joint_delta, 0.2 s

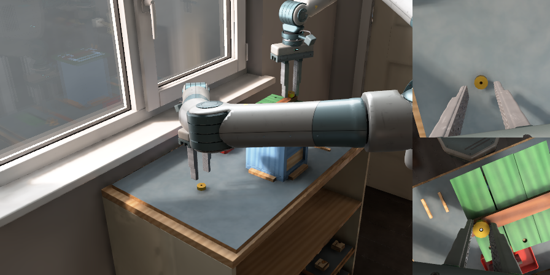R joints 120 34 -117 112 -70 73 105, 548 -164 263, 0 0 -100, 58 81 0, 29. L joints 85 27 -96 80 -93 81 -132, 692 161 82, 0 0 -100, -10 -100 0, 47. Torso joints 699. Base. Camera -33 1121 816, 52 -72 -45, -82 -57 -4

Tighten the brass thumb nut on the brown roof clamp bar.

R477509533499486525258515
